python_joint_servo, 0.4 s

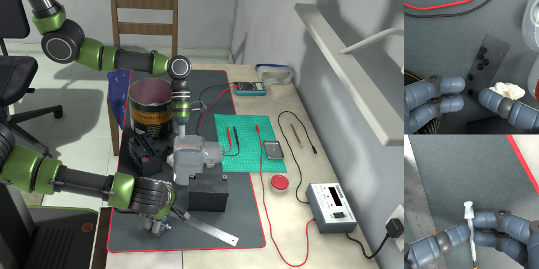R joints 0 4 73 41 -64 104, 500 -157 1, -4 2 -100, -46 -89 0, 1, tips 0 -10 128, 12 9 130, -12 8 130. L joints 1 10 75 41 -80 93, 535 154 56, 0 0 -100, 16 -99 0, 14, tips 0 16 129, 12 -15 131, -12 -15 131. Torso joints 724. Base. Camera 555 -709 862, 5 74 -67, 100 0 7
right.servo_j([0.003, 0.074, 1.266, 0.710, -1.120, 1.810])
right.gripper.move(0.001)
right.move_thumb(0.000, -0.010, 0.128)
right.move_index(0.012, 0.009, 0.130)
right.move_middle(-0.012, 0.008, 0.130)
left.servo_j([0.016, 0.168, 1.313, 0.707, -1.403, 1.621])
left.gripper.move(0.014)
left.move_thumb(0.000, 0.016, 0.129)
left.move_index(0.012, -0.015, 0.131)
left.move_middle(-0.012, -0.015, 0.131)
torso.move(0.724)
base.move(0.000, 0.000, 0.000)

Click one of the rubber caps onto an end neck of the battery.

right.gripper.move(0.017)
right.move_thumb(0.000, -0.019, 0.128)
right.move_index(0.012, 0.019, 0.131)
right.move_middle(-0.012, 0.018, 0.131)
left.move_index(0.012, -0.015, 0.130)
left.move_middle(-0.012, -0.016, 0.130)
